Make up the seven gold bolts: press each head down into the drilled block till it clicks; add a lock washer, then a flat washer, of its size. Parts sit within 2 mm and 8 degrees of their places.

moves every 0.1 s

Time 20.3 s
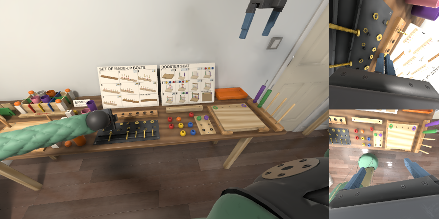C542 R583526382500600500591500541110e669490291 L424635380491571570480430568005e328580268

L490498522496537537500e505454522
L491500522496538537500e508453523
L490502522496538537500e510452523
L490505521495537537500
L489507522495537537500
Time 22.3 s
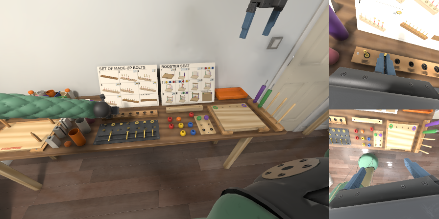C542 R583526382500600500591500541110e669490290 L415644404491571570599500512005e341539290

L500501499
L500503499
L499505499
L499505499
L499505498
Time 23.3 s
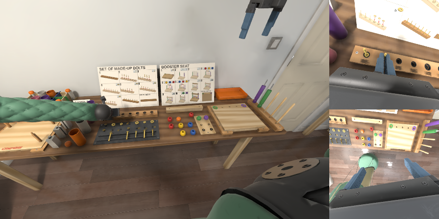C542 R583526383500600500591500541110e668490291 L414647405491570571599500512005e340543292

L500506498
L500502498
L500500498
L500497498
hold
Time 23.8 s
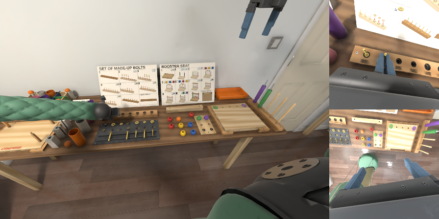C542 R583526382500600500591500541110e668489290 L414646405491571570599500512005e341542291

hold
L500498498500500500517
hold
hold
L500499498
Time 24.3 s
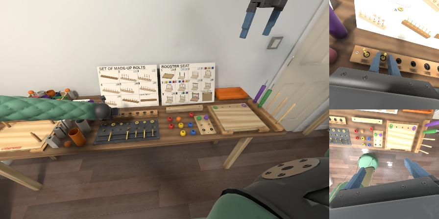C542 R583526382500600500591500541110e669490290 L414646405491571570599500512022e341542291

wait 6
L499498498
hold
hold
hold
L501493490
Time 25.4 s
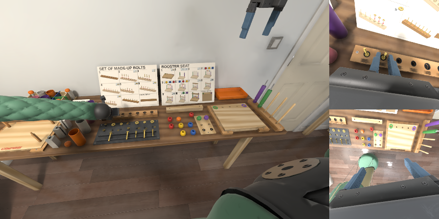C542 R583526382500600500591500541110e669490290 L414646404491571570599500512022e341542291

L503486481501499498500e496495494
L509481473502489489500e489505488
L515481471503478478500e487523486
L521484472503469469500e487540486
Re496499507 L522489477504464464500e490548489
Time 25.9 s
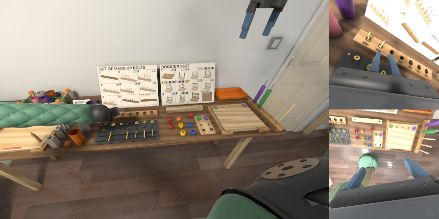C542 R583525382500600500591500541110e668489291 L421638392491571570588473538022e334548283

L523489481504463463500e494548492
L525488481505462462500e498549494
L525494479505462462500e501556494
L524494480505462462500e505556495
L523497479504463463500e508554496
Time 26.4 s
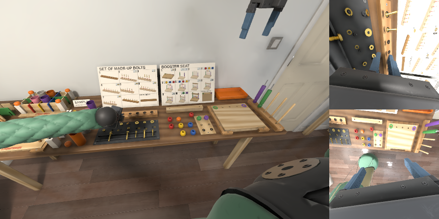C542 R583526382500600500591500541110e669490290 L433635383491571570513431571022e332574278

R499498498 L524500479504462463500e512557497
L524503480505462462500e517561496
L525507480505462462500e519565493
L525509480505462462500e523566492
L525510480505462463500
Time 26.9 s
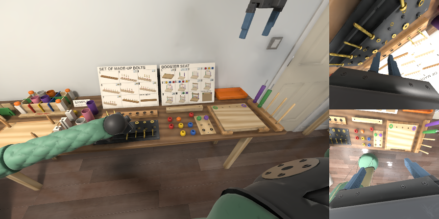C542 R583526382500600500591500541110e668490291 L446637373492571570427448544022e340604275

L525511479505461462500
L525512480505463464500e534565486
L519514485504472472500e522535493
L512514490503481481500e505501505
L505508494501490490500e498490508
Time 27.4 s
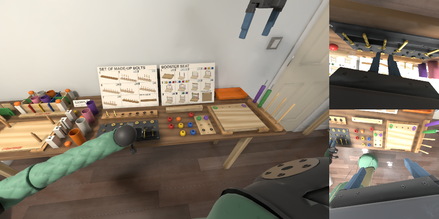C542 R582526382500600500591500541110e668489291 L456644365492570571400497491022e350627270

L501503497e499494506
hold
hold
L500505499e498491505
L501513499e494482510
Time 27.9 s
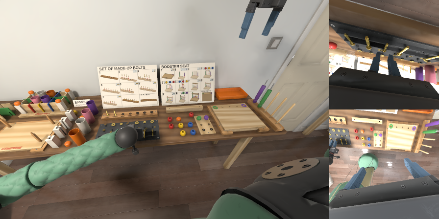C542 R582526382500600500591500541110e668489291 L457645364492571570401500488022e349624272

L500515499e493479511
L499512499e495482510
L499507499e497487507
Le499493505
L500500498
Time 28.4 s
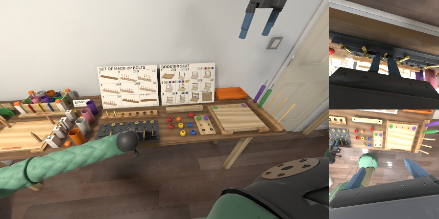C542 R582526382500600500591500541110e668489291 L457651364491571570401500488022e347616275

hold
L500499499500500500478
hold
hold
hold
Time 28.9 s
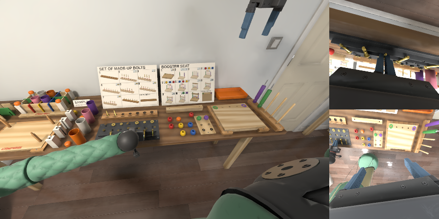C542 R582526382500600500591500541110e668489291 L457651365491571570401500488004e347616275

hold
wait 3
L500488499500501501500
L498477501500504504500e497484509
L492473508499516515500e490460516
L486474516497528527500e486439522
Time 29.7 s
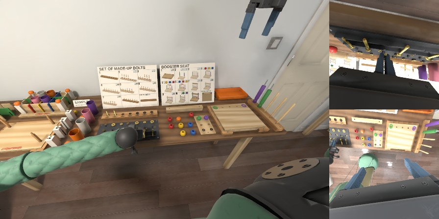C542 R582526382500600500591500541110e668489291 L456645366492570571400490498004e345608279

L482477521496535535500e486430523
L483483521496536537500e489432520
L483486521496537537500e494433518
L482487521495537537500e498434516
L482489521495537537500e501437514
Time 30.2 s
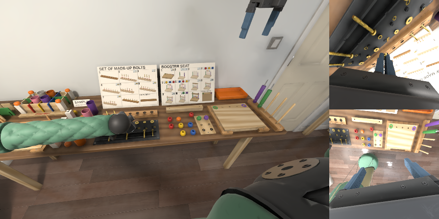C542 R583526382500600500591500541110e668489290 L447636377491570571444438555004e339572288

L482491521496538537500e506436514
L483495520496537537500
L482498521496537538500
L482501522495538538500e519444516
L482504521495537537500e525445518
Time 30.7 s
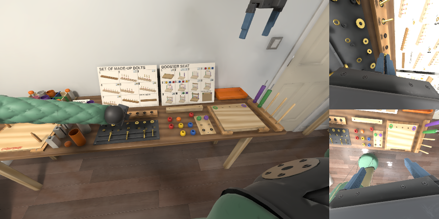C542 R583526382500600500591500541110e668490290 L438635389492570571537436568004e344541294

L482505520496536537500e529448519
L482507521496537538500e536451522
L482508522495537538500e541453523
L483510522496535535500e542462523
L488511520497524524500e527487518
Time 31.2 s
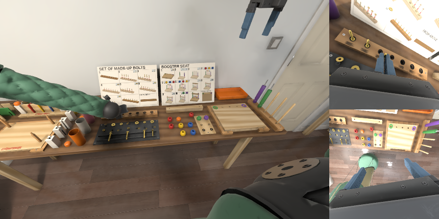C542 R583526382500600500591500541110e668489290 L429640401492570571596488524005e360516303

L492512517498513513500e512510513
L496509509499504505500e501517507
Le502510505
L499497499501500500500
L500498498
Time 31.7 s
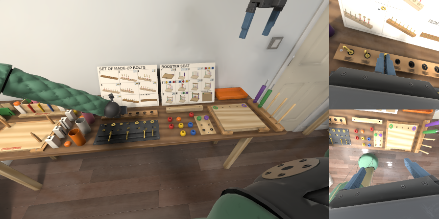C542 R582526382500600500591500541110e669489290 L427644406491571570599500512005e362518305

hold
hold
hold
hold
hold
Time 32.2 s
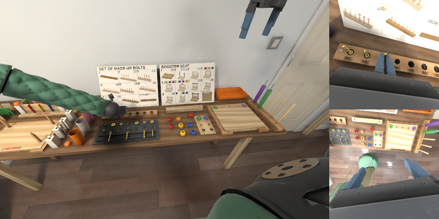C542 R582526382500600500591500541110e668489290 L426644406491570570599500512005e361519305

hold
hold
L500502499e501509504
L499504499e496516502
L499505498e494519501
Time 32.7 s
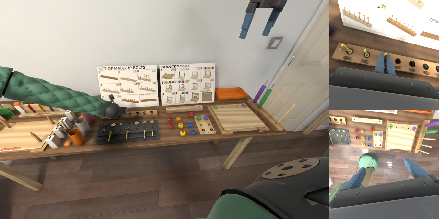C542 R582526382500600500591500541110e668489290 L426645406491571570599500512005e360521305

L499504499e493519500
L500505499e496519502
L500506498e495520501
L500508498e495521501
L499510498e495522501
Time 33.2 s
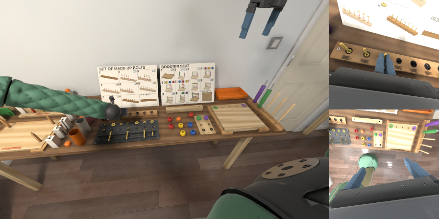C542 R582526382500600500591500541110e668490291 L426647406491569572599500512005e355529304

hold
hold
L499506498e502507503
L499502498e498509500
L499500498e498509500
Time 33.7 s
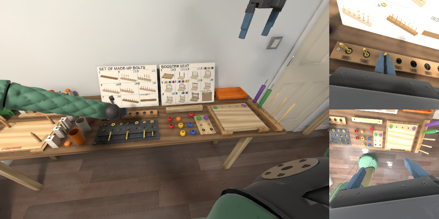C542 R582526383500600500591500541110e668489291 L426647406491570571599500512005e352533302

L499498498e498509500
L499497498e501507502
Le501505502
hold
hold
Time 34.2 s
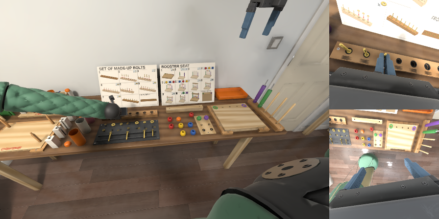C542 R582526382500600500591500541110e668489290 L427647406492571570599500512005e351535301

L499498498500500500517e502507503
Le499512501
hold
hold
hold
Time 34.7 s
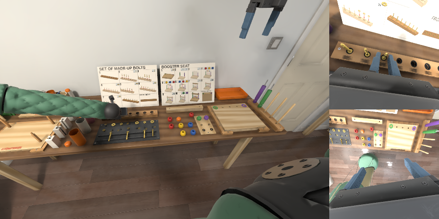C542 R583526382500600500591500541110e668489290 L426647406492571570599500512022e350537300

hold
hold
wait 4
L500498498
hold
hold
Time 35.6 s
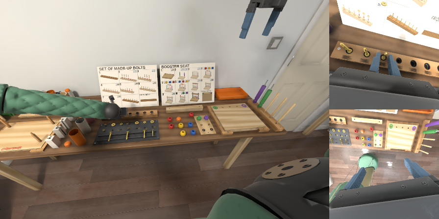C542 R583526382500600500591500541110e668490290 L427647406492571570599500512022e350537300

hold
L501493490
L503486480501498498500
L511481474502489489500
L520481471502478478500
L527484474503470470500e490540494
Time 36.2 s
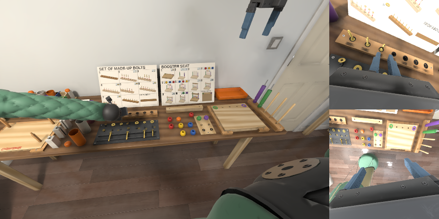C542 R582526382500600500591500541110e668490290 L431640396492570570595484527022e344540295

L529488478504465465500e494549497
L532490481504462462500e499555500
L532490481504462462500e500557499
L531491481505463462500e506560500
L532493480505462462500e510562501
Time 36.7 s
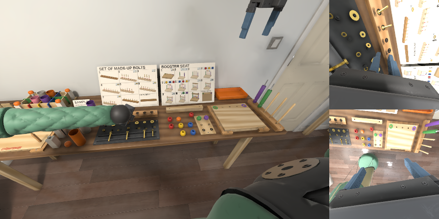C542 R583526382500600500591500541110e668490290 L446635387491571570541439568022e342567293

L531496481505462463500e515563502
L532500481505462462500e520566501
L533505480505462461500
L533507481505462462500
L532509480505462462500
